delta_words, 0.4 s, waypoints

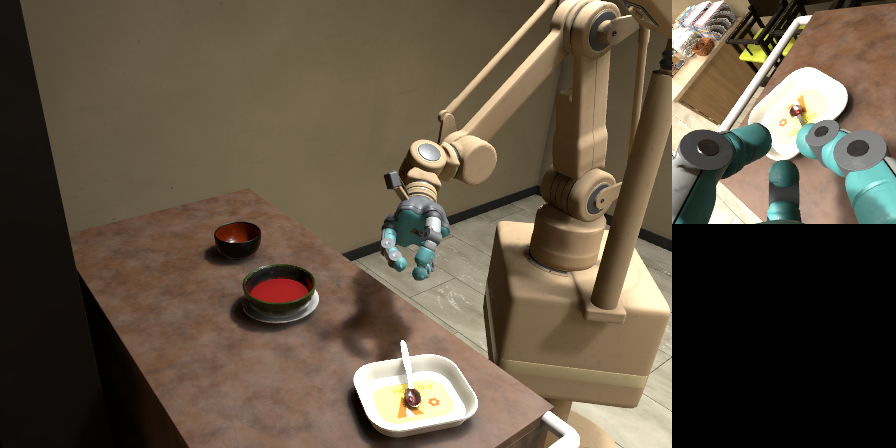R 136 485 802, -14 39 -91, -47 78 41, 21, tips 0 -21 120, 18 10 120, -18 11 120. Camera 1570, 1 46 89, 100 -3 0

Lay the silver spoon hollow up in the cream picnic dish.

R left 1 up 3 tipaway 0t500500499i500500500m499501499
